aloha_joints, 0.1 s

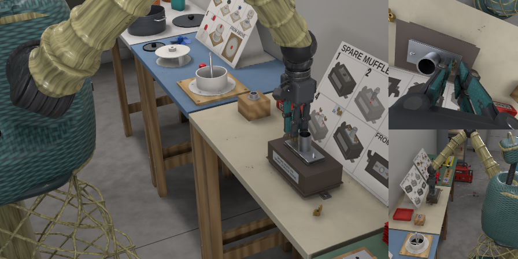R joints 144 32 12 113 -52 -44 30, 672 -330 127, 1 0 -100, -4 100 0, 17. Torso joints 662. Base. Camera 44 -1319 812, 28 82 -50, 93 -37 -7
[2.513, 0.563, 0.205, 1.980, -0.900, -0.763, 0.529, 0.15, 0.662, 0.000, 0.000, 0.000]

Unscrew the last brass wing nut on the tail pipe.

[2.496, 0.584, 0.221, 1.983, -0.938, -0.767, 0.435, 0.00, 0.661, 0.000, 0.000, 0.000]
